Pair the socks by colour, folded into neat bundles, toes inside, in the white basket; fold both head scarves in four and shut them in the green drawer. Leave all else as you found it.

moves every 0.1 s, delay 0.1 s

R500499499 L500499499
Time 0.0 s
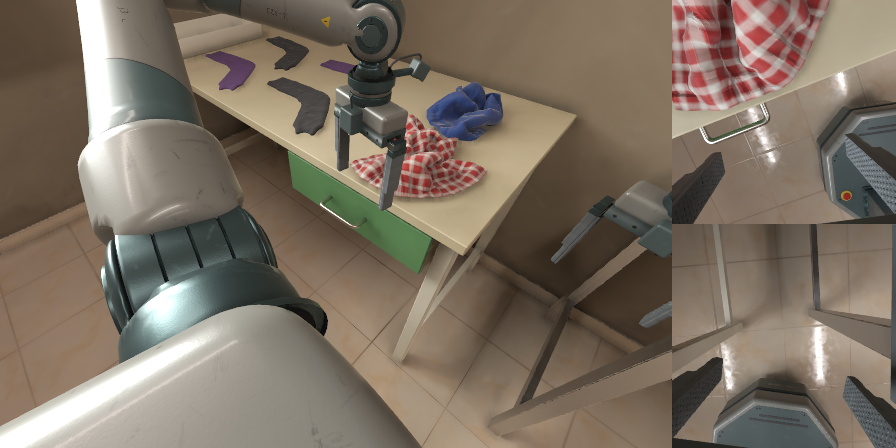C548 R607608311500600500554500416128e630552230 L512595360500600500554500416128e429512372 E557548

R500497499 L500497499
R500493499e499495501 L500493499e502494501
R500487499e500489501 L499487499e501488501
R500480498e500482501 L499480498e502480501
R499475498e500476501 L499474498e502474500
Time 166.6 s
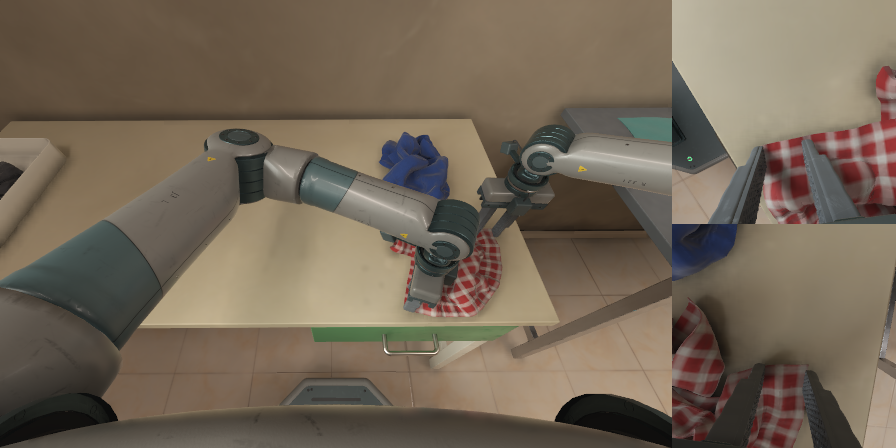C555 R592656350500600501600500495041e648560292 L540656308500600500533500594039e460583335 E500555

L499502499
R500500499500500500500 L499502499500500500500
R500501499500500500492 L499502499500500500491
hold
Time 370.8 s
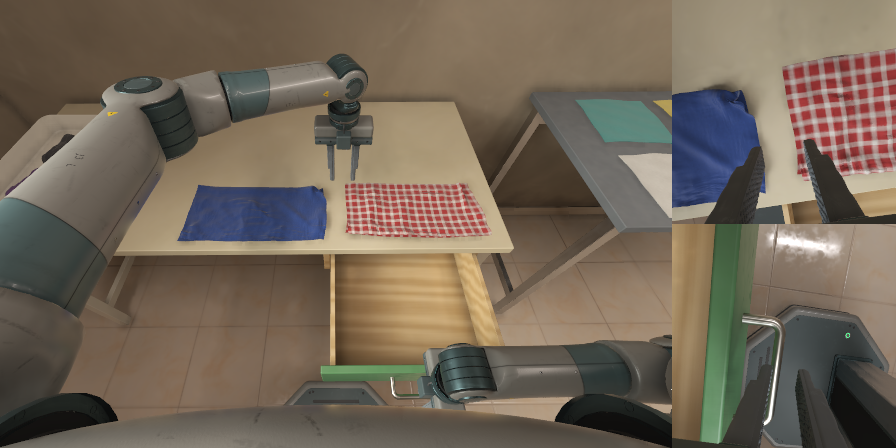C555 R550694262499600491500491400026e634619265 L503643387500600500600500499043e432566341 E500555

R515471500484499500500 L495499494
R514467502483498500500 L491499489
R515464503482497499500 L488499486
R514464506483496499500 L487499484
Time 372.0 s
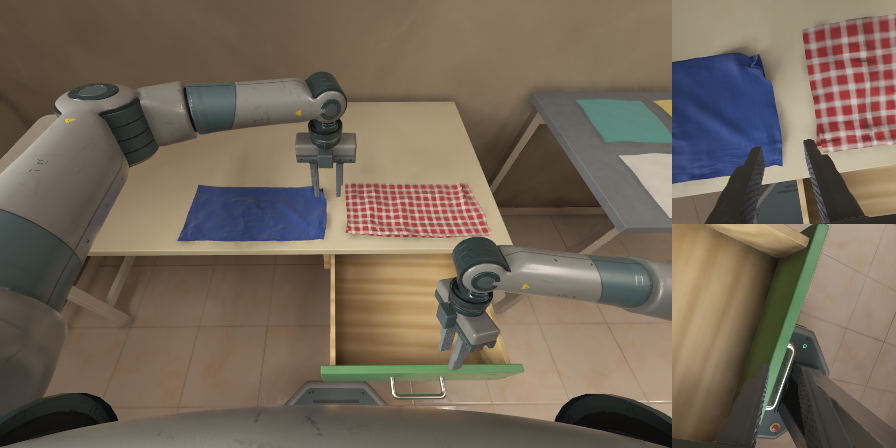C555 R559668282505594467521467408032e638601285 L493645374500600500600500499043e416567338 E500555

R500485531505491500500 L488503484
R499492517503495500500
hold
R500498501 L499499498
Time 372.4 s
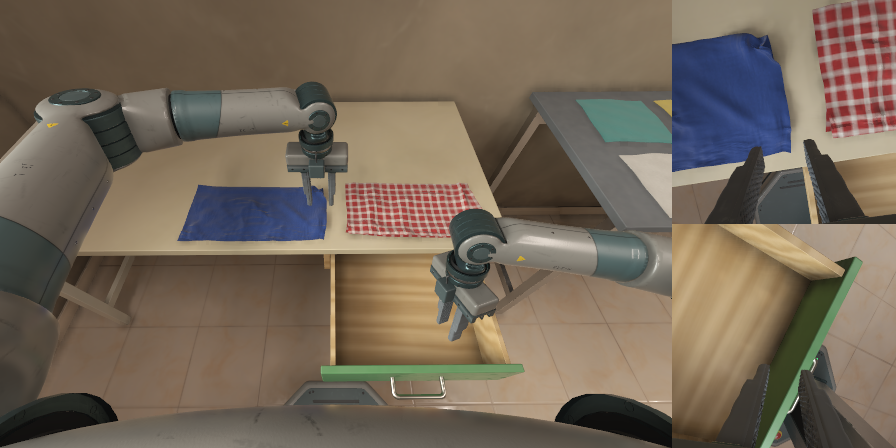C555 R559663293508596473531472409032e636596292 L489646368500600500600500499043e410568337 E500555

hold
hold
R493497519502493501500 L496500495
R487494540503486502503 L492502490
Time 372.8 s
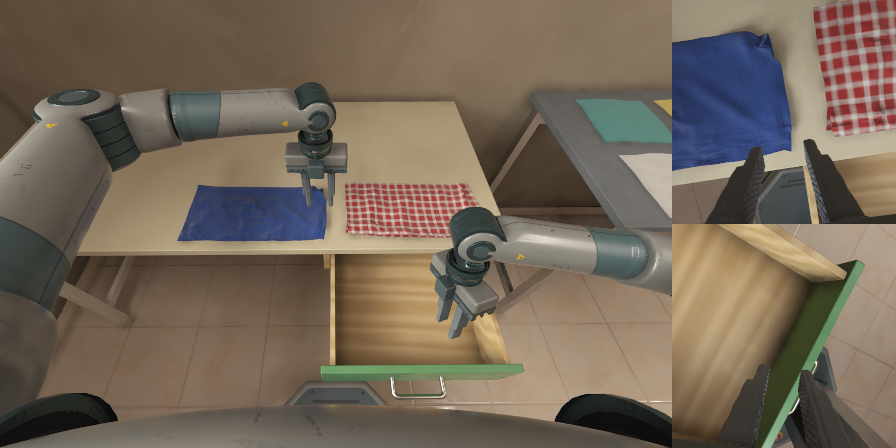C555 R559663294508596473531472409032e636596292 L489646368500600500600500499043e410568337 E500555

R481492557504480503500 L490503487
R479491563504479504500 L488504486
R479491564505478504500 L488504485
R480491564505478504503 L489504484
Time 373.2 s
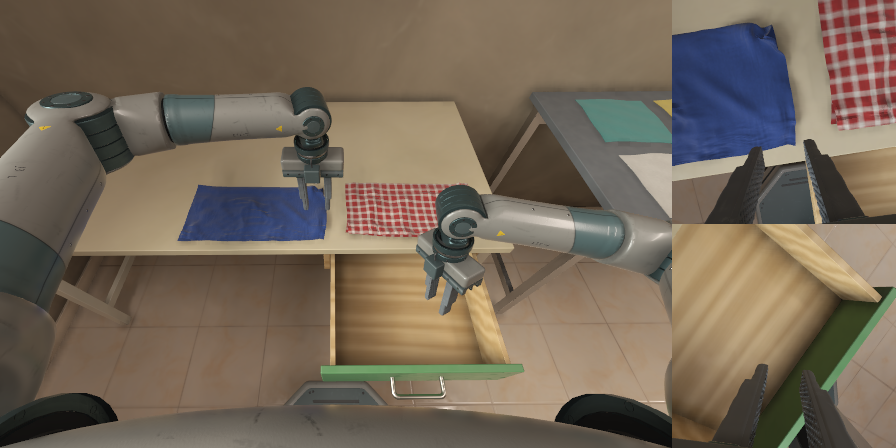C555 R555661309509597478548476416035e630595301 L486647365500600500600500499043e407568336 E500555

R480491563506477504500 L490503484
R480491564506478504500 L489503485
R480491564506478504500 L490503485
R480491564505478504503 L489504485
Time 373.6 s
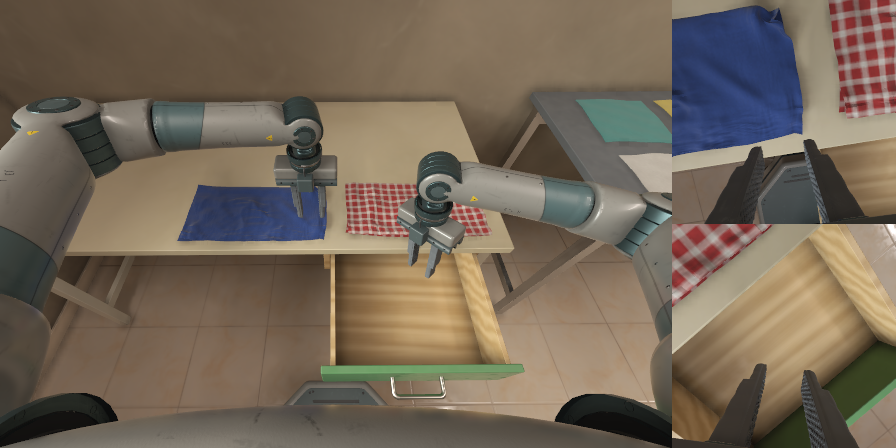C555 R549658330509598485569483429038e622592310 L483649360500600500600500499043e403569334 E500555

R480490564505478504500 L489504485
R480490564505477504500 L489503485
R480491564506477504500 L490503485
R479491563506478504500 L490503486
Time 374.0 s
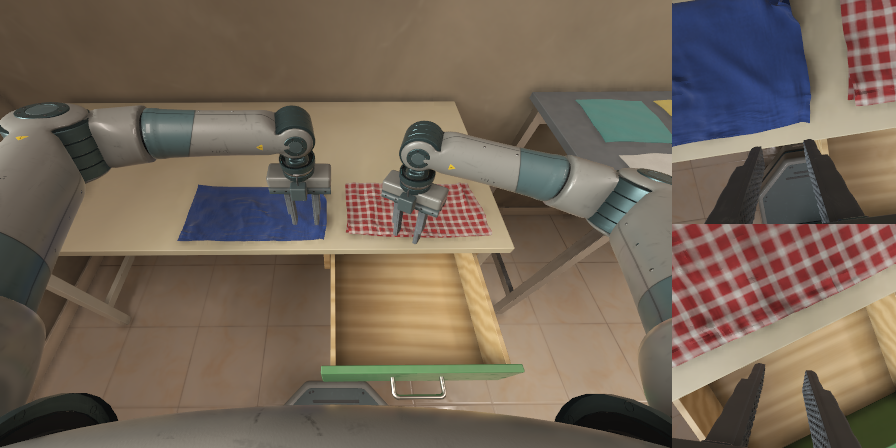C555 R542656351508599492585489448041e613587319 L480650356500600500600500499043e399570332 E500555

R478494562505480504500 L493502489
R477497561503482503503 L496501493
R476499561502484503500
R475501560502484502500
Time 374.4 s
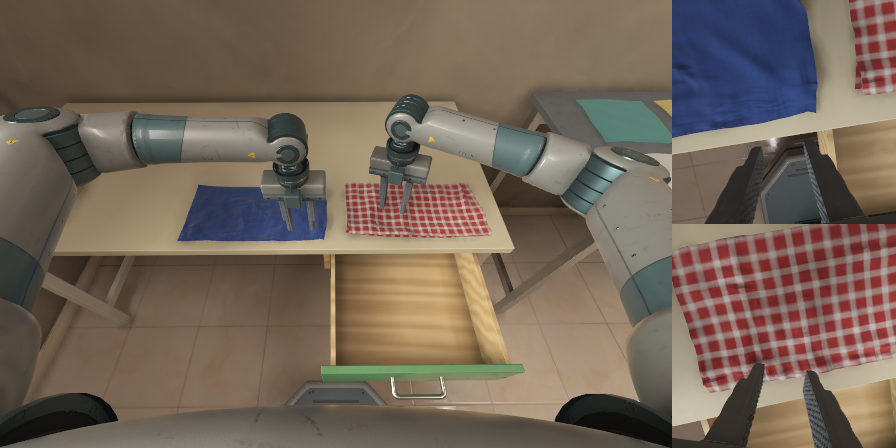C555 R536654372504600498595495468044e603583326 L477651352500600500600500499043e396571331 E500555

R474500560502485502500
R474501559502485502500
R474500560502485503500
R476501556502485502500
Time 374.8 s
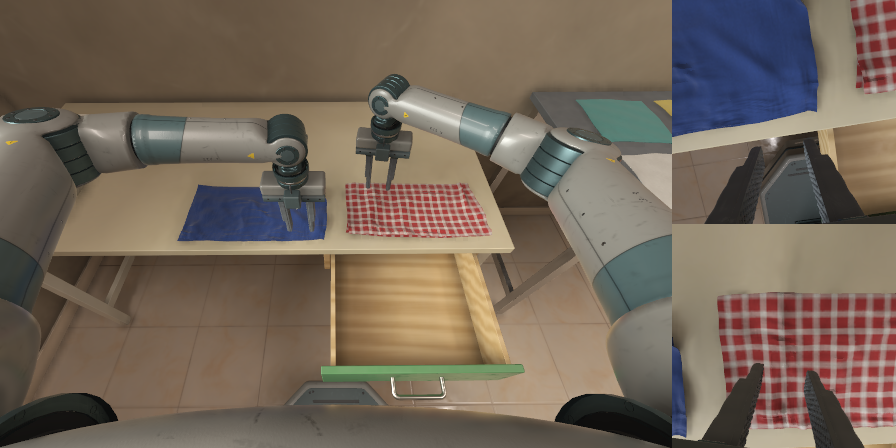C555 R527654391502600499599498485044e587580333 L477651352500600500600500499043e396571331 E500555

R483500540502489502500
R490500522
hold
hold
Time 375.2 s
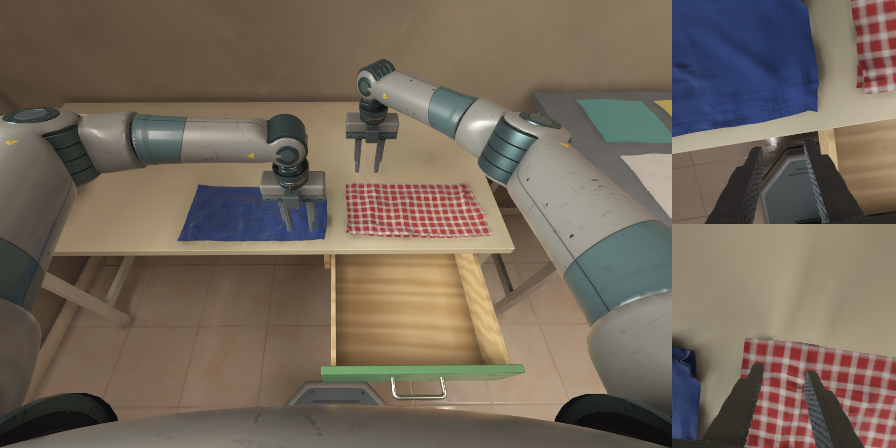C555 R521655406500600499600500499044e572577337 L477651352500600500600500499043e396571330 E500555

hold
R500499498
hold
hold
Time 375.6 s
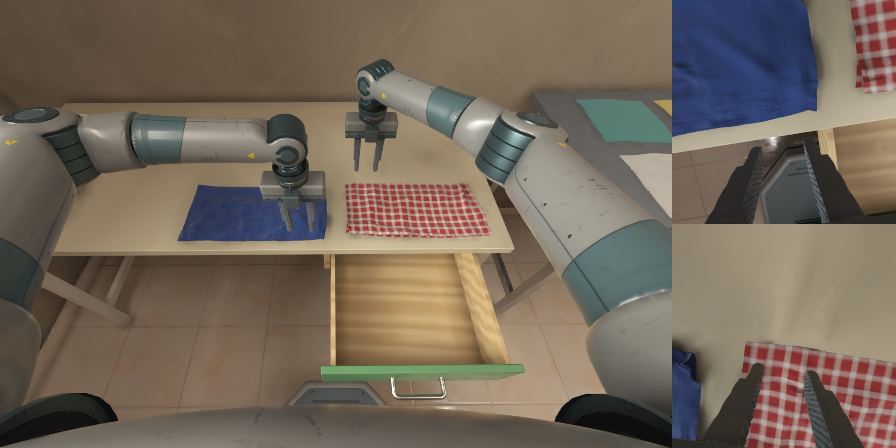C555 R521655407500600500600500499044e571577337 L477651352500600500600500499043e396571331 E500555

L501499500
hold
hold
hold
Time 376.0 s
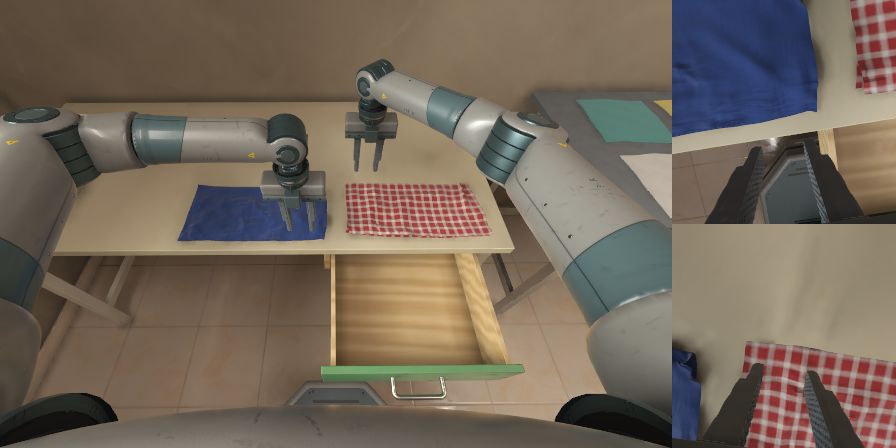C555 R521655407500600500600500499044e571577337 L477651352500600500600500499043e396571331 E500555

B500499500
B500491500
B500477500
R503499499500500500500 B500462500
B500451500
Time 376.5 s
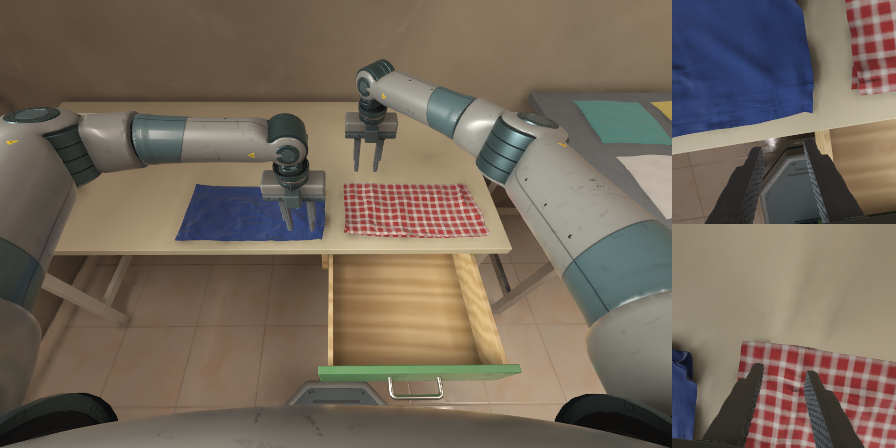C555 R522655407501600500600499499044e574577337 L478651352501600500600499499043e399571331 E500555

B500444500
B500444500
L498500499 B500450500
B500462500
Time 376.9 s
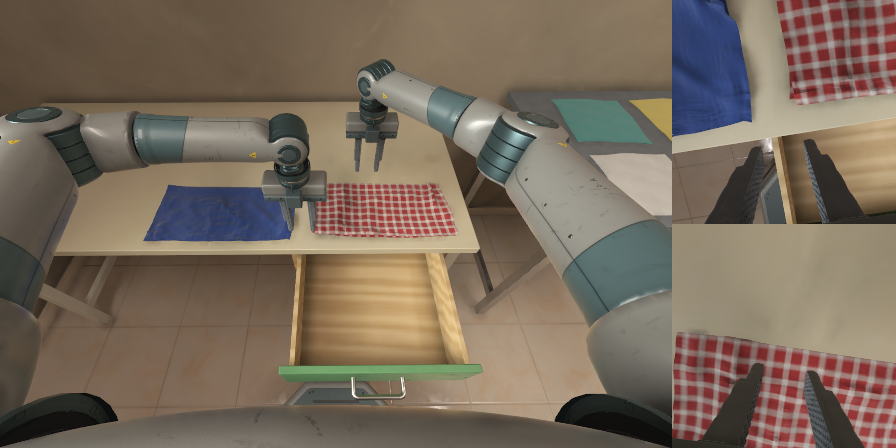C555 R521655407500600500600500499044e570577337 L477651352500600500600500499043e395571331 E500555

B500477501
hold
hold
hold
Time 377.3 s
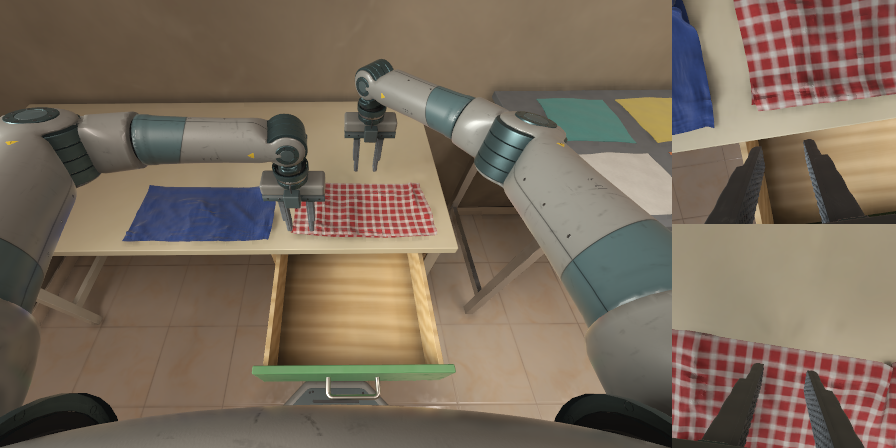C555 R520655407500600500600500499044e568577337 L476651352499600500600501499043e394571331 E500555

hold
hold
hold
hold
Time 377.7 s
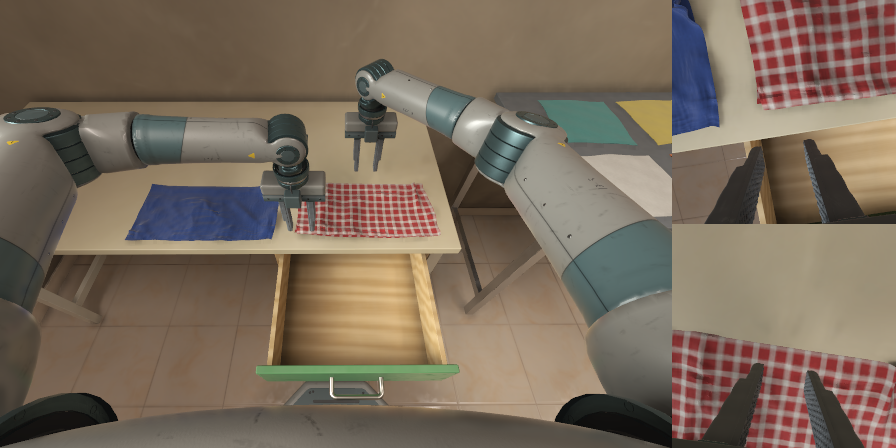C555 R521655407500600500600500499044e571577337 L478651352500600500600500499043e397571331 E500555

hold
hold
R500511499 L510505504500500500503
R500523499 L522510509
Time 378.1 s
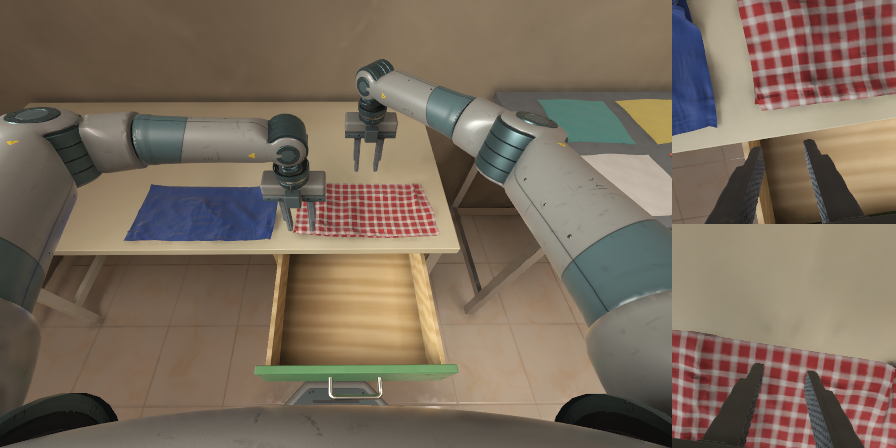C555 R521655407500600500600500499044e571577337 L477651352500600500600500499043e396571331 E500555

R500534499 L531515514
R501536500 L534516515
R500531500 L531514514
R500524498 L528512511
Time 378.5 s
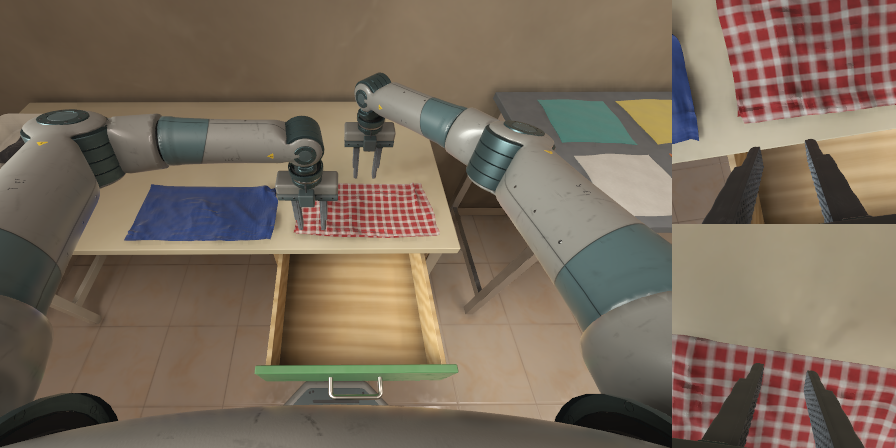C555 R521664407500600500600500499044e567581336 L485656356500600499600500499046e405574333 E500555

R500518498 L525510509
R501515498 L522509507
R500511498 L516506505
hold
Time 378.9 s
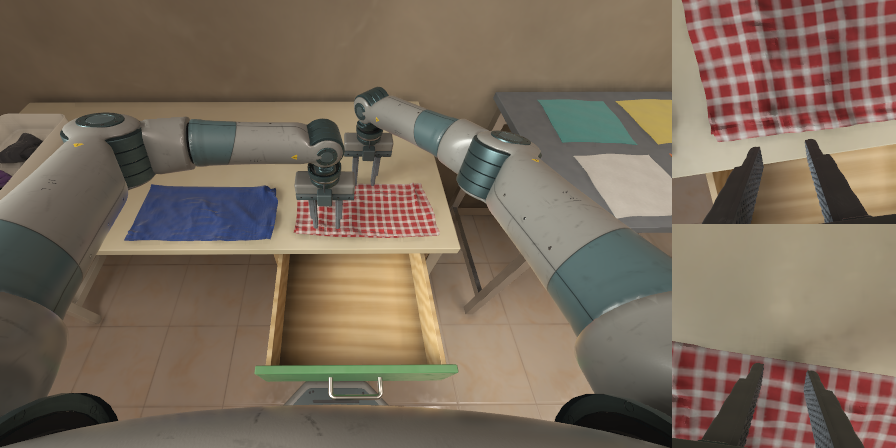C555 R521671407500600500600500499044e564585336 L494660360500600500600500499046e414576336 E500555

hold
hold
hold
hold
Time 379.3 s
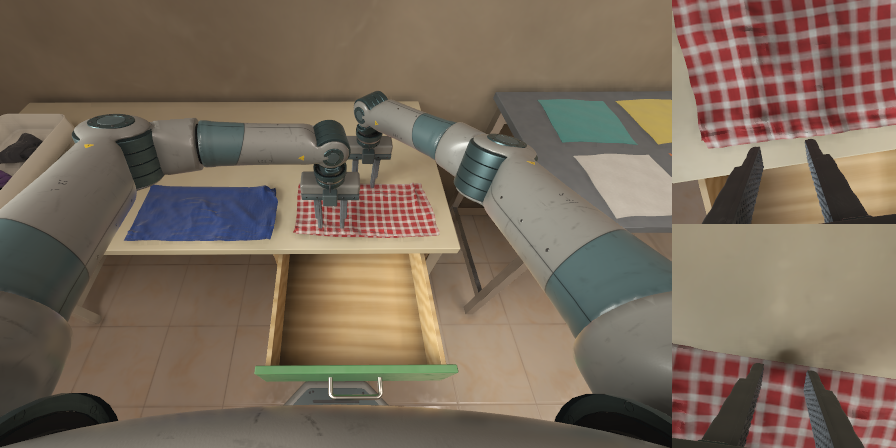C555 R521673407500600500600500499044e564586335 L496661360500600500600500499046e416577336 E500555

hold
R502498499
hold
hold
hold
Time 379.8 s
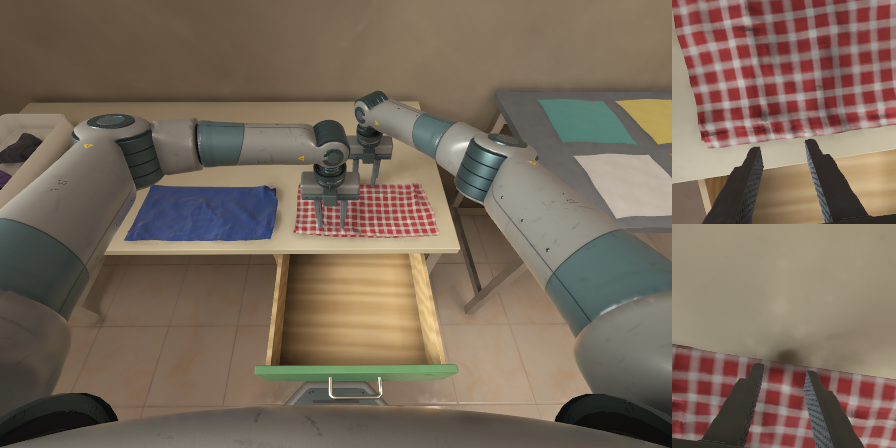C555 R521673407500600500600500499044e564586335 L496661360500600500600500499046e416577336 E500555

hold
R500499498
R500501498
R500502498
R500503498
R500503498
R501503499
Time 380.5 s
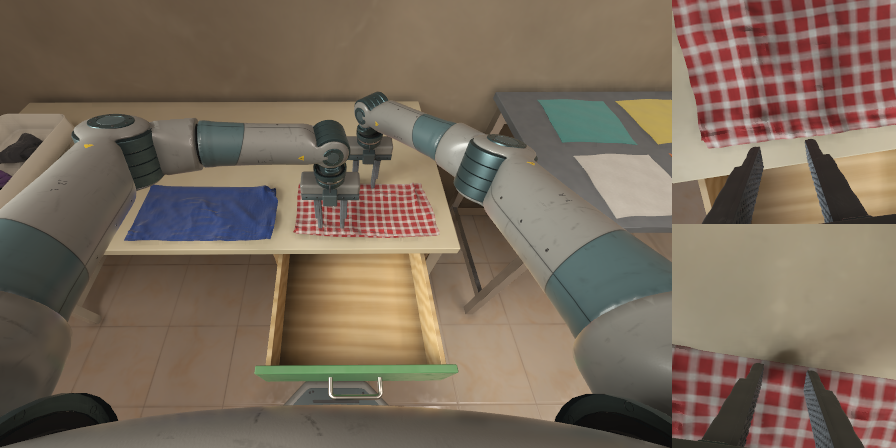C555 R521674407500600500600500499044e564586335 L496661360500600500600500499046e416577336 E500555

R501503499500501500496
hold
R501501498500500500497
R501502498500500500490
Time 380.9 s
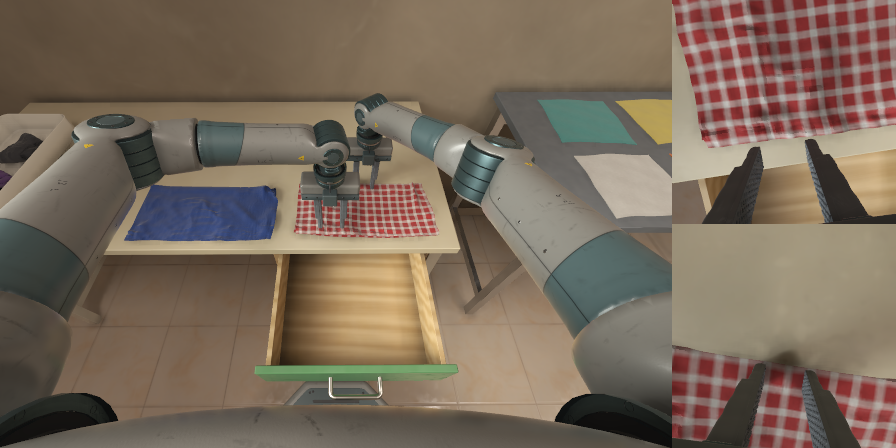C555 R521675407500600500600500499040e563586335 L496660360500600500600500499046e416577336 E500555

hold
R501502498500500500509
hold
hold
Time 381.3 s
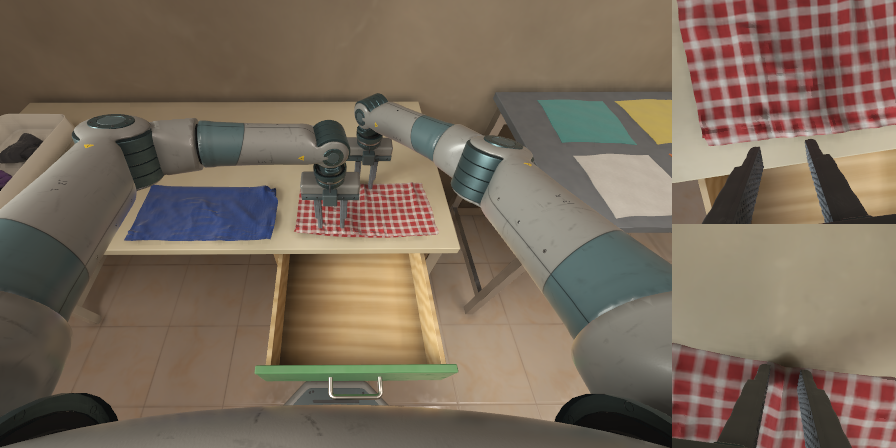C555 R521675407500600500600500499030e563586335 L496661361500600500600500499046e416577336 E500555

R501502498500500500493
hold
hold
R501502498500500500504
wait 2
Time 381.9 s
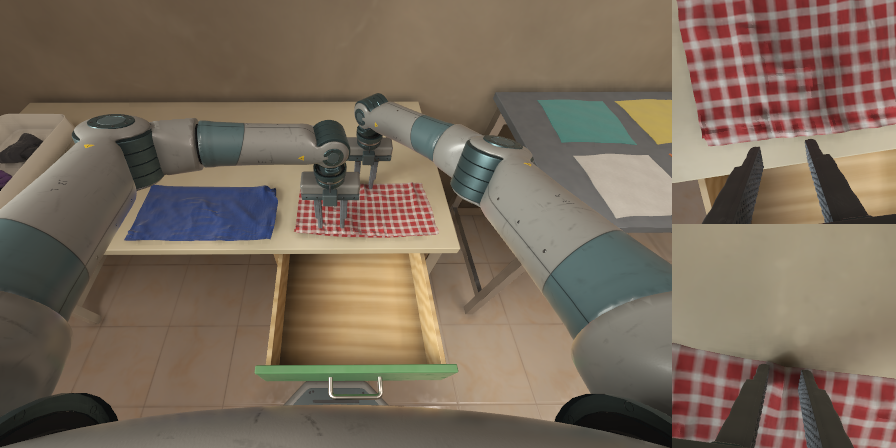C555 R521675408500600500600500499033e563586335 L496661361500600500600500499046e416577336 E500555

R501503498500500500494
hold
R501502498
hold
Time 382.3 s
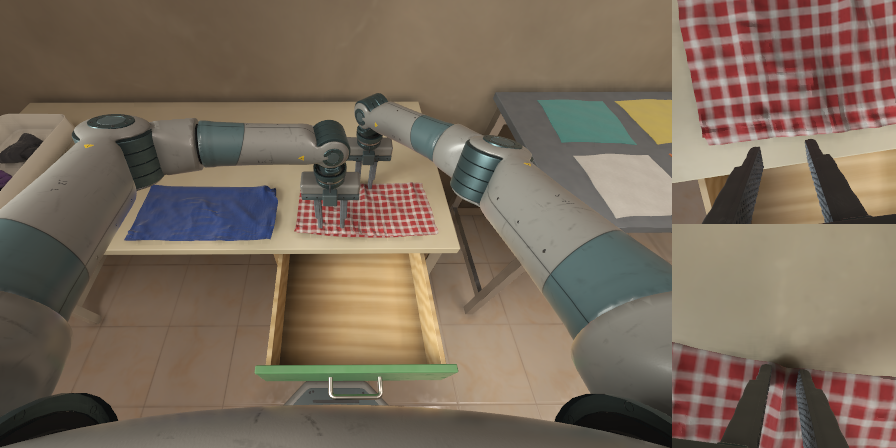C555 R521675408500600500600500499027e562586335 L496661361500600500600500499046e416577336 E500555

R501502498500500500494
hold
hold
hold
R501502498500500500494
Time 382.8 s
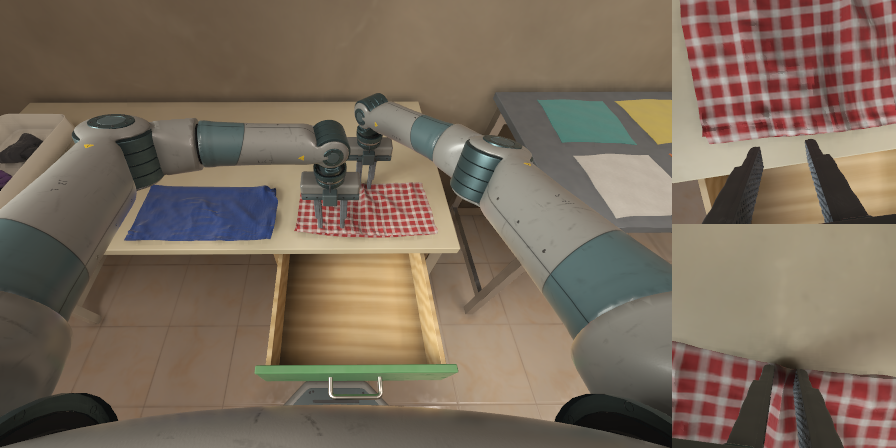C555 R521675408500600500600500499022e562586335 L496661361500600500600500499046e416577336 E500555

hold
hold
hold
R501503497500500500494
hold
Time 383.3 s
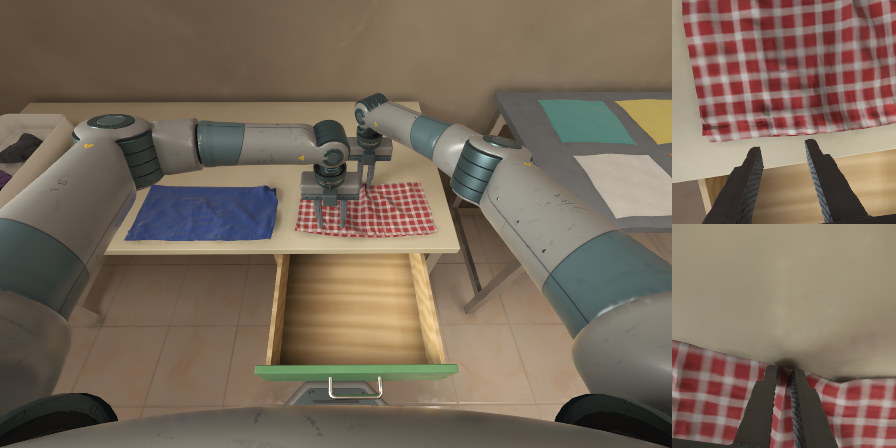C555 R521675408500600500600500499011e562586335 L496660361500600500600500499046e416577336 E500555

R501502497
hold
R501502498500500500496
R501503498
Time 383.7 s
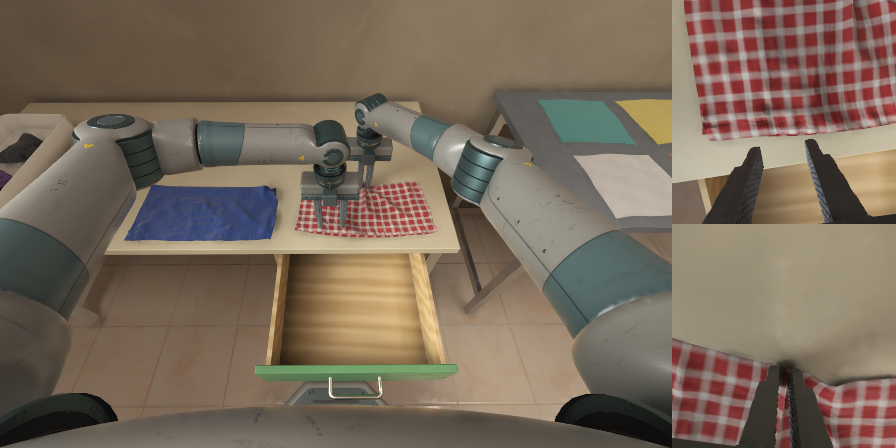C555 R521675407500600500600500499011e563586335 L496661361500600500600500499046e416577336 E500555

R501503498500500500503
hold
R501502498500500500495
hold
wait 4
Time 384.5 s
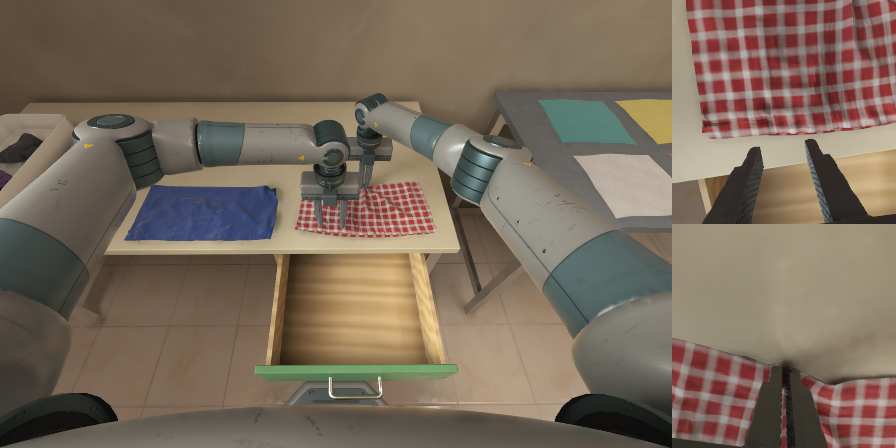C555 R521675408500600500600500499006e562586335 L496661361500600500600500499046e416577336 E500555

hold
hold
R501503498
hold
hold
R501502498
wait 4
R501500497500500507500 L512501501501500500500
R501498497500500513500 L523503503
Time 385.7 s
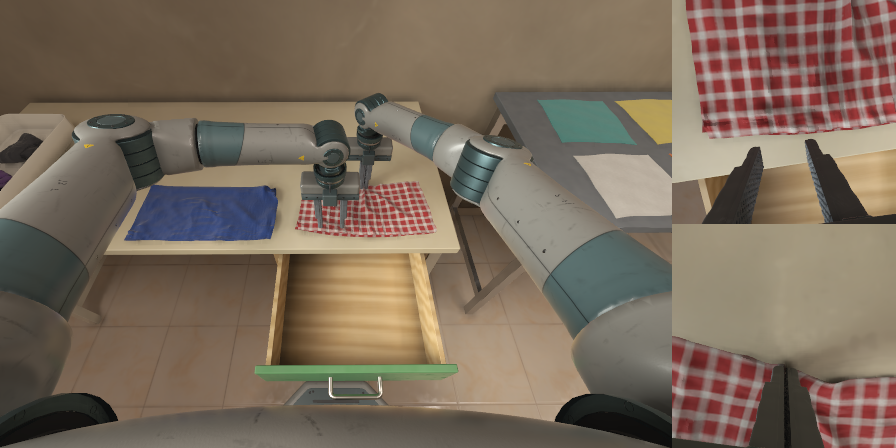C555 R521675408500600500600500499002e562586335 L496660361500600500600500499046e416577336 E500555

R501495497500500519500 L533505504
R501493497500500521500 L536506505502500500500
R501493498501500519500 L538509504
R500493498501500517500 L539512504
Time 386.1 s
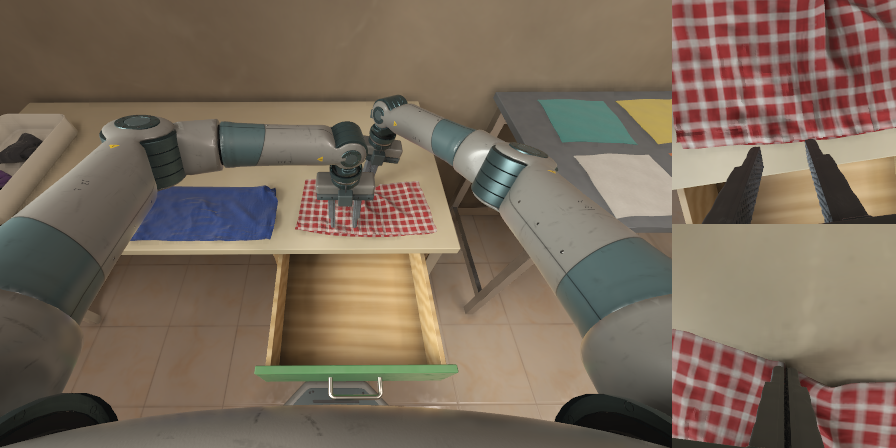C555 R521674407484599500599516499002e572589333 L504662362500600501600500499046e424578337 E500555

R499495498501500514500 L540515505502500500500
R500497499500500513500 L538516505
L528515504
L515514502
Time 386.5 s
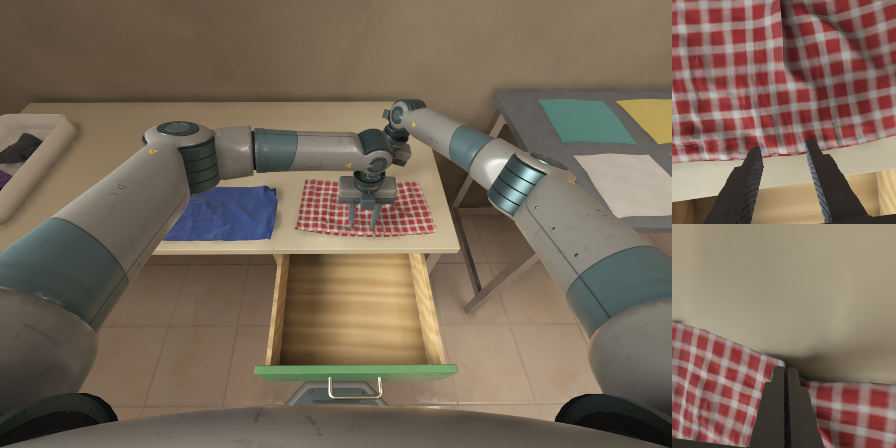C555 R521673407465594500594535499002e580592331 L518667364500600502600500499046e437581337 E500555

L505514500
L500513499
L499509498501501499500
hold
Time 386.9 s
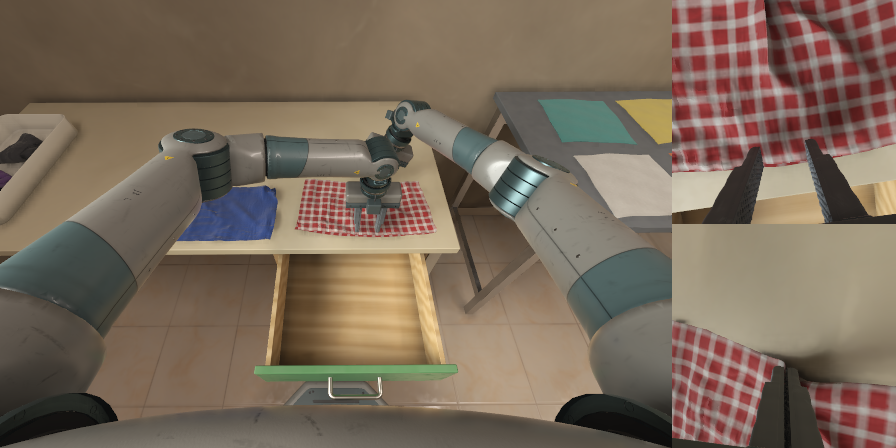C555 R521673407463593500593537499002e581593330 L521672364500600503600500499046e442584336 E500555

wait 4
R499498498
R498498498
hold
hold
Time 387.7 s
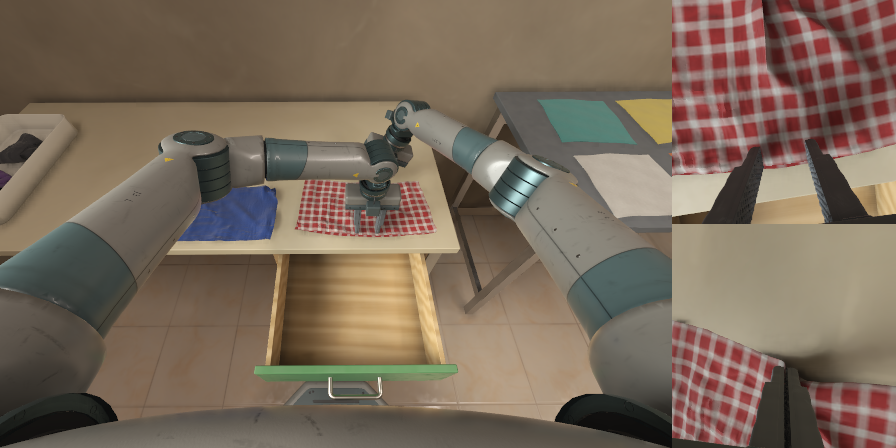C555 R521672407463593500593537499002e581592330 L521673364500600504600500498046e442585336 E500555

L499500499
L499502500
L499503500
L500504499
L500504499
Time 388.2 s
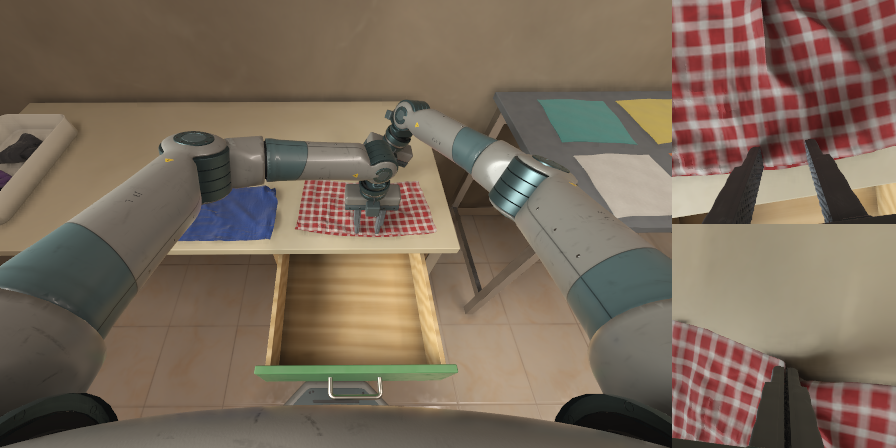C555 R521672407463593500593537499002e581592330 L521674364500600504600500498046e442585336 E500555

L500504499
L499504499500499500495
L499504499
L499504499500500500497
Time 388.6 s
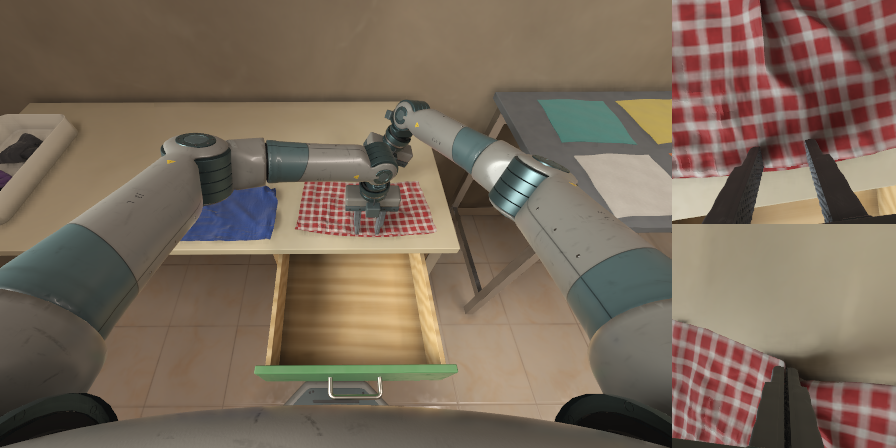C555 R521672407463593500593537499002e581592330 L521675365500600504600500498041e442586336 E500555

L499503499
L499503499500500500495
hold
hold
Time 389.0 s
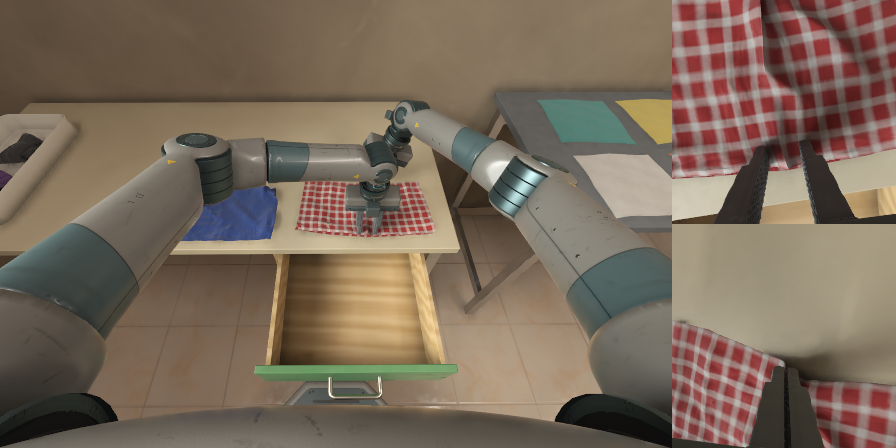C555 R521672407463593500593537499002e580593331 L521675365500600503600500498034e443586336 E500555

hold
L499502498500500500494
hold
L499503498
